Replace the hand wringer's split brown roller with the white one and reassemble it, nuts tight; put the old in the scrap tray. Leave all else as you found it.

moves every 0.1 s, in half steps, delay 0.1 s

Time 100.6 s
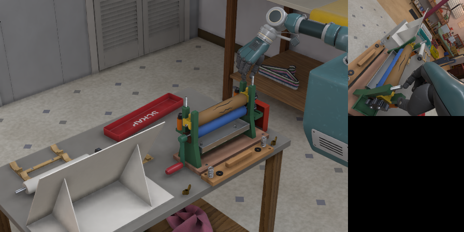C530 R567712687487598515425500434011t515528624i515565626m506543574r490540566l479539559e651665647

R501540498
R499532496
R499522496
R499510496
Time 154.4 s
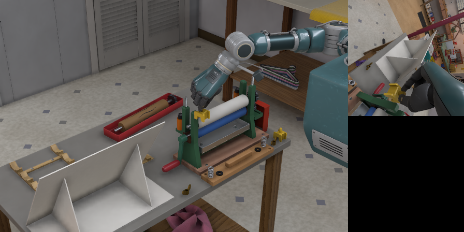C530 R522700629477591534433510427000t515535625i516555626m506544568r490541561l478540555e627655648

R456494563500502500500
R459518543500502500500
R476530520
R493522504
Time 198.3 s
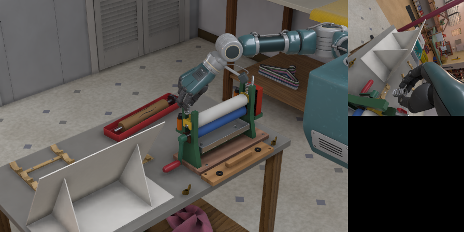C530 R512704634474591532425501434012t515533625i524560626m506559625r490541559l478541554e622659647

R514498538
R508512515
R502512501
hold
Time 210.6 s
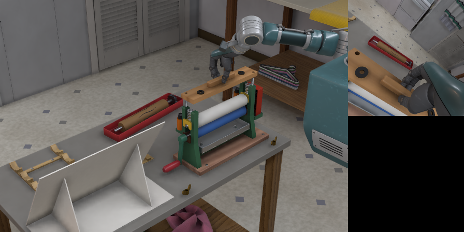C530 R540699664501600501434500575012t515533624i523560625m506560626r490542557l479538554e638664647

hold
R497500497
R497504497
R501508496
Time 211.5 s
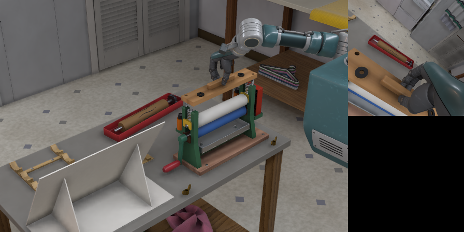C530 R540701664501600501434500575012t515533624i523560625m506560626r490542557l479538554e638665646

R501516498
R501524496e504504499
R501524496
R499520496
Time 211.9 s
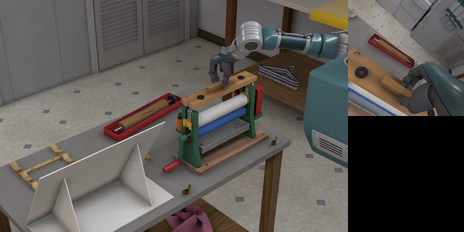C530 R540704664502600501434500575012t515533624i523560625m506560626r490542557l479538554e639666646

R500516498
hold
hold
hold
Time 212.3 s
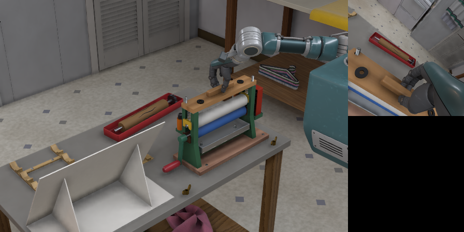C530 R540708665501600501434500575012t515533624i523560625m506560626r490542557l479538554e639667646

hold
R501500496t502524491i498488496m500488495l500499500
R501498496t501508498i499496499m500496499l500499500
Rt500499500i500501500m500501500l500501500
Rt500499500i500501500l500501500
R499494496t500499500i500502500m500502500
R499486496t500498500i500502500m500502500l501500500
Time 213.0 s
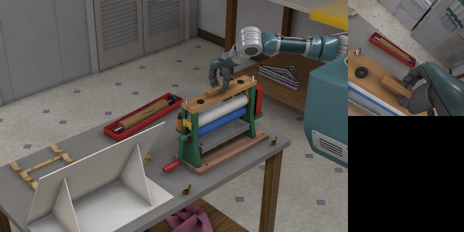C530 R540708664501600501434500575016t515531625i523562626m506562626r490542557l478539554e639667646

R499470496t500494499i500505499m500505499r500499502l501500501
R496462493500498500500t500492499i500507499m500507499r500499504l501500502
R486464485500492500500t500495500i500505500
R478476477500488500500m500503500l500500502
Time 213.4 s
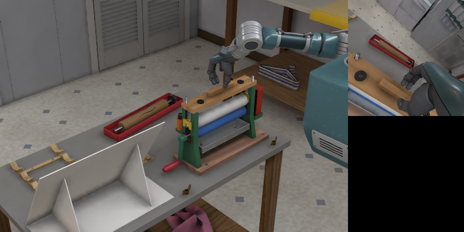C530 R539701663501600501432500574030t514524624i523569625m506569625r490541560l479539556e638665647

R476484477500488500500r500500502
R483492482500492500500r500500502l501500502
R491496490r500500502l501500502
Rr500500502
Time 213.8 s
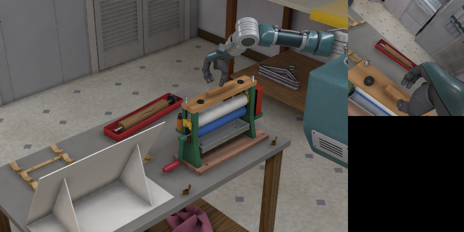C530 R536699660502600501428500569031t514524625i523570625m506570625r490541562l479538558e635665647

Rr500500502
R501498496r500500502l500501501
hold
Ri500502500m500499500
Rt500492501i499511502m499492496
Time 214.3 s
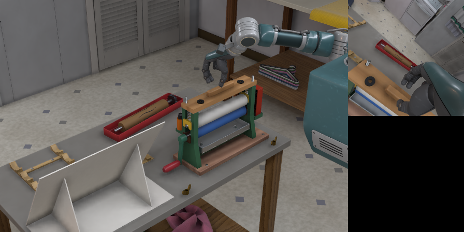C530 R536699660501600501428500569031t514524625i523570625m506570625r490541565l479539559e635665647

Rt500479502i496523502m499481479
Rt501469500i495530499m500475460r500499501
Rt501472497i494524496m501484458
Ri495513496m501494476
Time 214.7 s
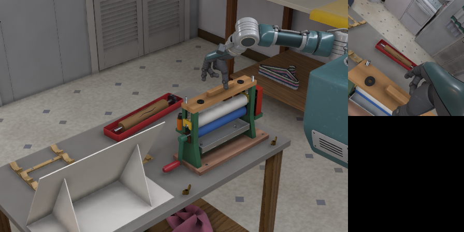C530 R536699660501600501428500569058t515498626i519598627m505545594r490540566l479539560e635665647

Rm501499491
Rm500500495
hold
R494500493500498500500t500505502i500495501
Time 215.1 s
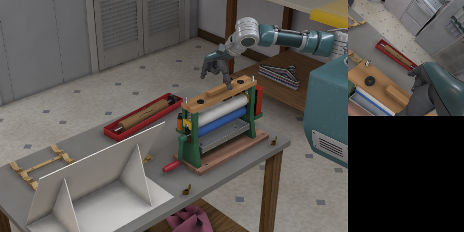C530 R536699660501600501428500569071t515488623i515603625m506543575r490540566l479539560e635665647

R486502485500494500500t500511502i500489501
R475506473500488500500t500511501i500489500
R464510464500484500500t500512500
R456512457500480500500t500507499i500493490e466504496
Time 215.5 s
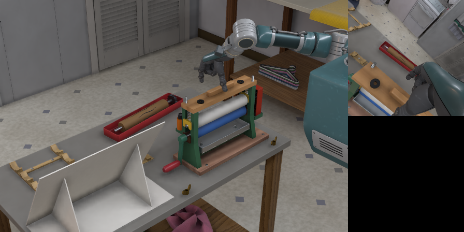C530 R532700657501600501424500565053t515499626i515590626m506543574r490540566l479539560e633665646

R453512454498478500500t500504497i500490485e466502496
R459510459498480500500t500506492i500496492
R469510467500486500500t500506491i500498493
R482506480500492500500t500503494
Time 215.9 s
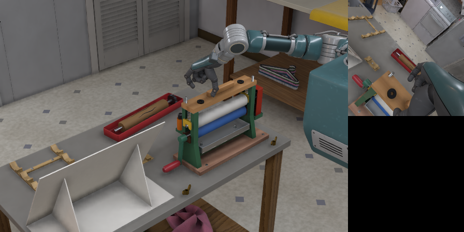C530 R523703649501600500416501554040t515508620i515582614m506543574r490540566l479539560e626666646

R493502489t500504491
Rt500506498i500496500r500500499
Rt500501497i500499500r500501500
Rt500500497i500501500r500500501
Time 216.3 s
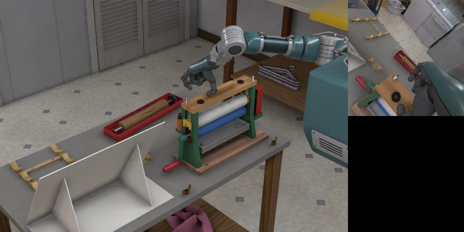C530 R522703648501600500415501552032t516514613i515579611m506543574r490540566l479539560e624667645

R499498496500498502500r500500501
R499498496500492502500i500501500
R501500498500482500500
R501500498502466500500
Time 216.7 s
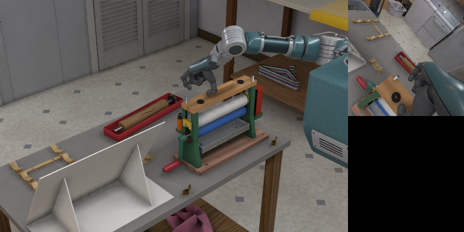C530 R522703648501600500413500549034t516513609i515580610m506543574r490540567l479539560e624667645

R501498496502452500500
R500498494500438500500
R501498496500430500500
R501498496500426500500
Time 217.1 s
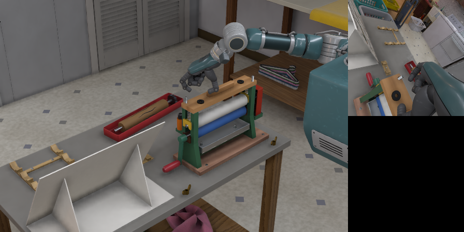C530 R522704647501600500401501515034t516513609i515580610m506543574r490540567l479539560e627666646

R501498496500426502500
R501498496500426500500
R501500496500426500500
R500498494500426500500
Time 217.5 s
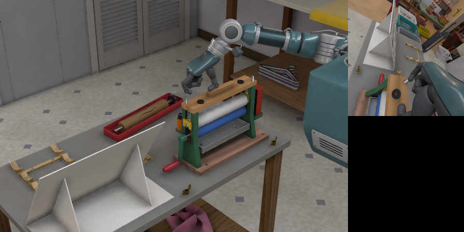C530 R522704647501600500409501458034t516513609i515580610m506543574r490540567l479539560e621666645

R500500494500426500500
R500498494500424502500
R500500494500424500500
R501498496502426500500e425470480
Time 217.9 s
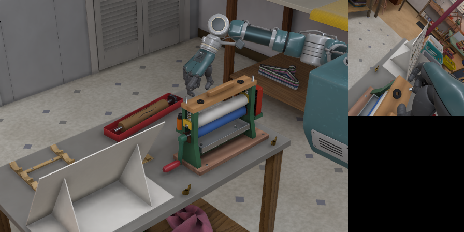C530 R522704646501600500442500418034t516513609i515580610m506543574r490540567l479539560e609664642

R501498496502428500500
R503498495500432500500
R502500493500440500500
R501500496500456500500
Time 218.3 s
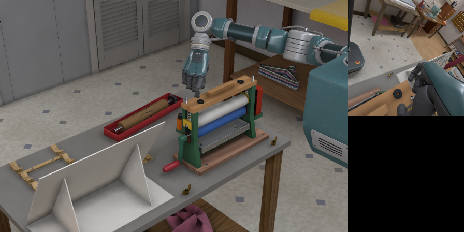C530 R523703646501600499481499402034t516513609i515580610m506543574r490540567l479539560e598660639

R501498496502472500500
R503498495502486500500
hold
hold
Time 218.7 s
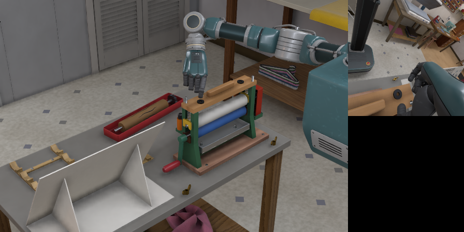C530 R523703646501600500499500400034t516513609i515580610m506543574r490540567l479539560e591657635

hold
R499500496
hold
hold
R501512496t501506497i501495497
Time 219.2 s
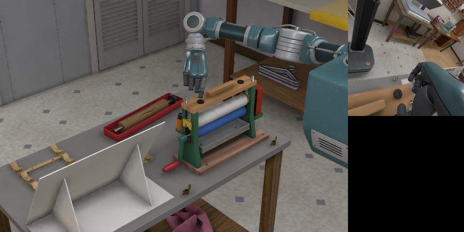C530 R523703646501600500499500400034t516513609i515580610m506543574r490540567l479539560e591657635

R503524495
R503536495
R501538496t500505499i500496499
R501532496t500504500i500495500
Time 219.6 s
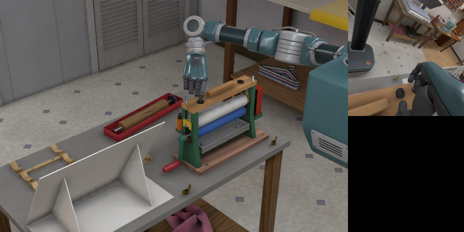C530 R523708646501600500499500400026t516518606i516576608m506543574r490540567l479539560e591659635

R501522496i501495500
R501512498t501502500i501495500
Ri501495500
hold
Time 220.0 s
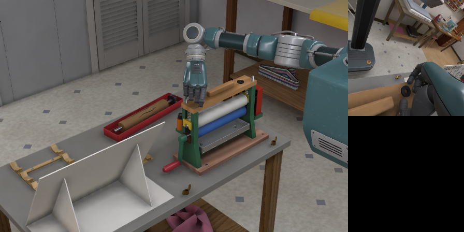C530 R523713646501600500499500400019t517523606i517569607m506543574r490540567l479539560e590661633

Rt500503500i500496501
Rt500504500i500496501
Ri500496501
Rt500504500i500496500
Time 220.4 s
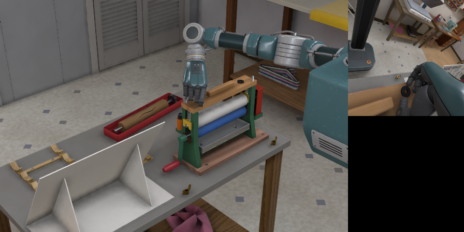C530 R523713646501600500499500400014t517525606i518565607m506543574r490540567l479539560e590661633

Rt501504500i501496500
Rt501504500i501496500
Rt500500499i500499500r500500499
R503502497t500502499i500497499m500500497r500500497l500500498
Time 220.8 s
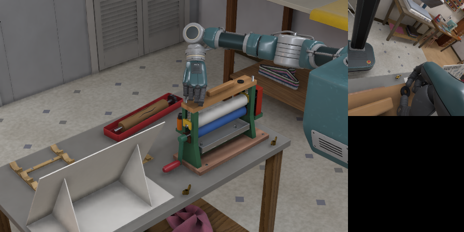C530 R523712646501600500499500400009t517528607i518563608m506543574r490540567l479539560e590661633

hold
Rt500503499i500496499m500500497r500500497l501500497
R501500496m500500497r500500497
R503496495i501495498m500500497r500500497l501501498
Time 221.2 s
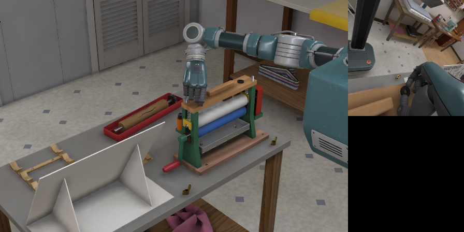C530 R523712646501600500499500400009t517529606i518563608m506543571r490540564l479539557e590661633

R503488495m500500497r500500497l500500498
R501480496
R501476496500502500500m500500497r500501497l500500498
R501478496500506500500
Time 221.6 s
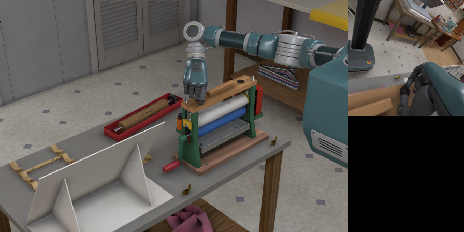C530 R523711646501600500499500400008t518530606i518563608m506543567r490540560l479540555e591661634

R501482496500514500500
R499486496500522500500m500501499r500501499l500501499
R497490497500530500500e527498516
R495490497500536500500e531502517
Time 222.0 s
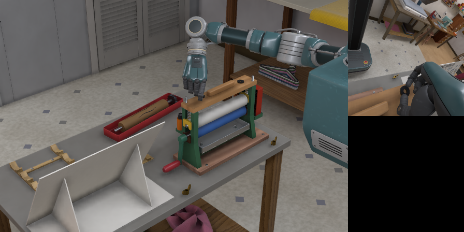C530 R523707646501600500490500401008t518530606i518563608m506544565r490541558l479540553e593661636

R493488498500540500500
R491486496500546500500
R489486497500556500500
R487486497500564502500
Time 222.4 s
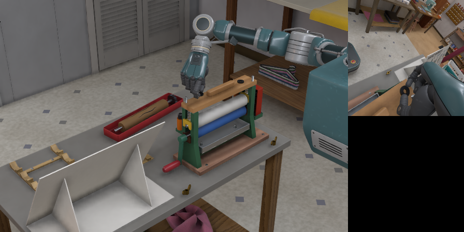C530 R521705646501600500463500407009t518530606i518563608m506544565r490542558l478541553e601662639

R487486497500568502500
R484484496500568500500
R483486496500570500500e541494514
R481488497500570500500e536492512
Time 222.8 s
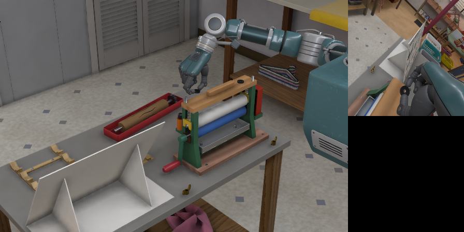C530 R518702646501600500422501438009t518530606i518563608m506544565r490542558l478541553e613664644

R481488499500570502500
R483490496500568500500
R483492496500562500500
R484492496500554500500
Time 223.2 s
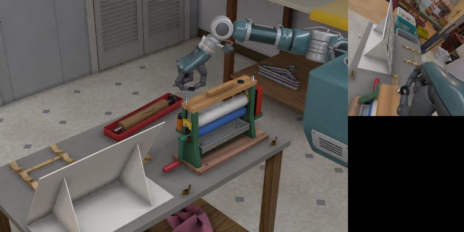C530 R515701646501600501403501476009t518530606i518563608m506544565r490542558l478541553e617663645

R487494497500546500500
R489496497500540500500
R491500496500534502500
R493504496500532500500t498501499i501495497r500501499
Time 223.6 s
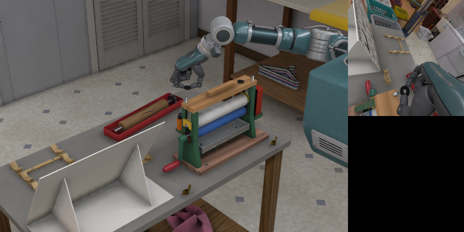C530 R511699646501600501401501512009t518530606i518563608m506544565r490542558l478541553e616662645

R495508497500526500500
R497510497500518500500
R499510496500510500500
hold
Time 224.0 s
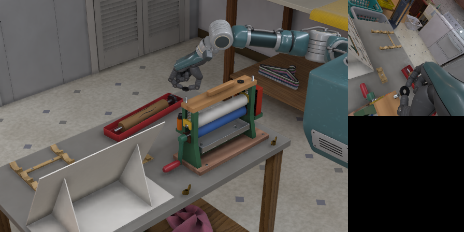C530 R510701647501600501404500528009t517529607i518562607m506544565r490542557l478541552e616662645

R499500496
hold
hold
R501506498499500496500
R501512498496500493500
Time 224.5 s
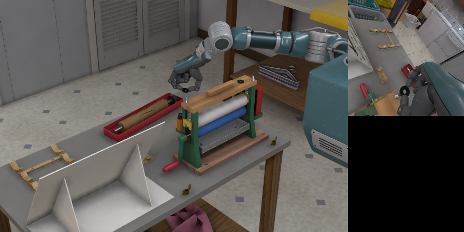C530 R510702646501600500404501529009t517529607i518562607m506544565r490542557l478541552e615663644

R500520500493500489500
R500522502493500487500
R500522500496500491500
R500518498497500495500
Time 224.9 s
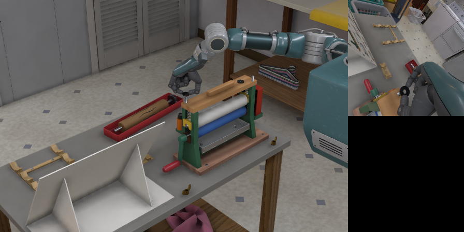C530 R511706647508600496405509529009t517529607i518562607m506544565r490542557l478541552e613663644

R501520496e498502499
R501520498
R501522498
R500522498
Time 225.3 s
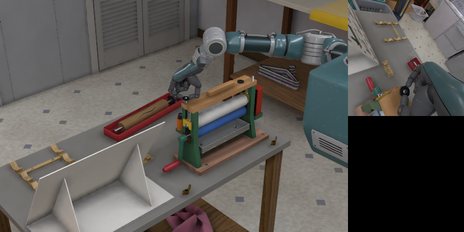C530 R511710647510599495405511529009t516529607i518562607m506544565r490542557l478541552e612664643

R499514496
hold
hold
hold
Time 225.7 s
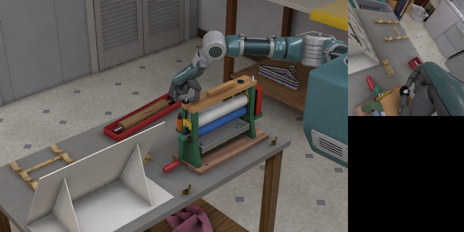C530 R511712647510599495405511529009t516529607i518562607m506544565r490542557l478541552e612665643

Rt500501499i500498499
Rt500501500i500499500
Rt500499500i500501500
R501496498t500498500i500502500
R501488498t500497500i500503500
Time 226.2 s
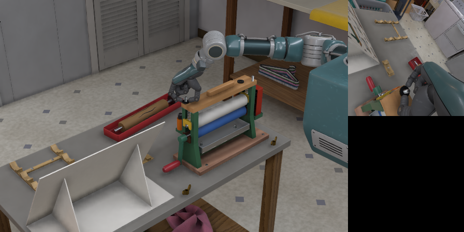C530 R511712647510599495405511529010t516529607i518563607m506544565r490542557l478541552e612665643

R499478496t499493500i499508500m500499504r500498502l500499502
R499462496t498489501i498512500m500500506r500499504l501498503
R504450499502502501500t499488503i498514503m500499507l501499505
R519452510502506501500m500500505r500500502
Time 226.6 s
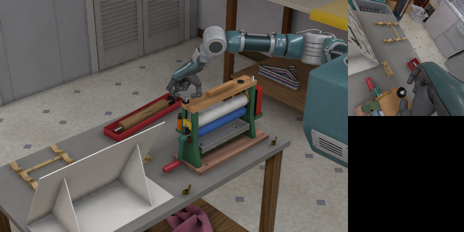C530 R511706647509599495405510529027t515517608i516575608m506544570r490541561l479539556e612662644

R536464522502510501500m500500503r500500502l500500503
R559478537502516501500m500500502
R574486549503520503500r500500502l500500502
R587494556503520503500m500500501r500500502e584496514
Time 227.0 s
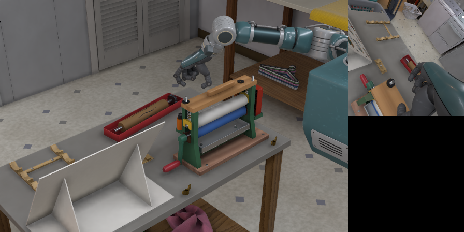C530 R522700654507600496408508539033t515513610i516580610m506543574r490541563l479539559e623661647

R589500558503520503500e589492510
R589502558503522503500r499500502
R589506558505522503500
R589508558505522503500r500499501
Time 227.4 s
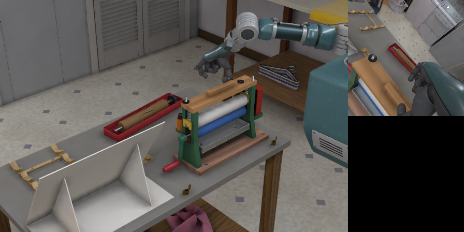C530 R538700665504600497414505551033t515513610i516580610m506543574r490541565l479539560e637660648

R587508556503520503500r500499501
R579508550503518503500
R567508543502516501500
R547506529502512501500
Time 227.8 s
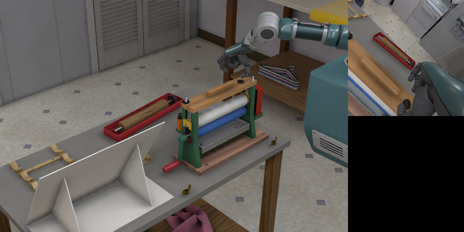C530 R556703678501600500422501563033t515513610i516580610m506543574r490540566l479539560e655659646

R529502517502508500500
R512502505
hold
hold
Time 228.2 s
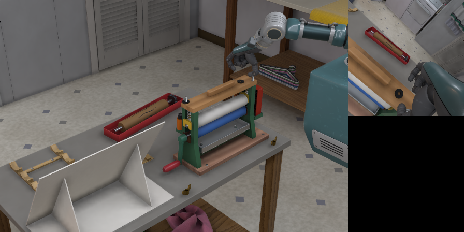C530 R560703681501600500425501566033t515513610i516580610m506543574r490540566l479539560e658659645

hold
hold
R500510500t501504497i501495498
R499524502e502500500
R500536500t500504497i500496498e500508498
